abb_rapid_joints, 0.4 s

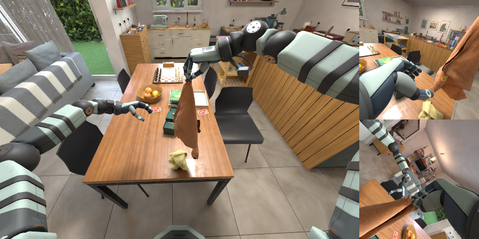R joints 138 29 51 75 -9 -55 -66, 543 -30 1327, 16 41 -90, 0 91 41, 0, tips 11 34 104, 18 41 105, 3 41 106, -11 39 102. L joints 92 49 84 69 26 -50 -43, 589 160 1111, -36 -80 -48, -90 43 -4, 52, tips 12 -7 105, 17 -72 105, 4 -72 106, -10 -73 102. Torso joints 798. Base. Head 0 45. Camera 137 1 1533, 70 0 -71, 0 -100 0
T_ROB_R: MoveAbsJ [137.6,28.8,50.5,75.3,-8.9,-54.6,-66.0], vmax, fine, tool0;
T_ROB_R: g_MoveTo 0.0;
T_ROB_R: Set_thumb [11.5,33.6,103.6];
T_ROB_R: Set_index [18.0,40.7,105.0];
T_ROB_R: Set_middle [3.1,41.2,106.2];
T_ROB_R: Set_ring [-10.8,38.6,102.5];
T_ROB_L: MoveAbsJ [91.5,48.8,84.4,69.1,26.4,-50.0,-42.5], vmax, fine, tool0;
T_ROB_L: g_MoveTo 52.1;
T_ROB_L: Set_thumb [12.3,-6.9,104.7];
T_ROB_L: Set_index [17.4,-71.6,105.1];
T_ROB_L: Set_middle [3.7,-71.7,105.5];
T_ROB_L: Set_ring [-10.3,-72.6,102.3];
Set_torso [797.9];
Set_base [0.0,0.0,0.0];
Set_head [0.0,45.0];

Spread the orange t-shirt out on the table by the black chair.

T_ROB_R: MoveAbsJ [134.0,26.0,52.6,68.1,-12.3,-64.9,-68.6], vmax, fine, tool0;
T_ROB_R: Set_thumb [18.1,66.9,83.2];
T_ROB_R: Set_index [14.6,19.9,93.3];
T_ROB_R: Set_middle [4.5,28.1,98.3];
T_ROB_R: Set_ring [-10.8,38.8,102.4];
T_ROB_L: MoveAbsJ [84.7,45.9,88.4,61.9,23.0,-58.2,-38.6], vmax, fine, tool0;
T_ROB_L: g_MoveTo 52.3;
T_ROB_L: Set_thumb [12.5,-7.1,104.6];
T_ROB_L: Set_middle [3.7,-71.9,105.5];
T_ROB_L: Set_ring [-10.3,-72.8,102.3];
Set_head [-0.2,45.1];
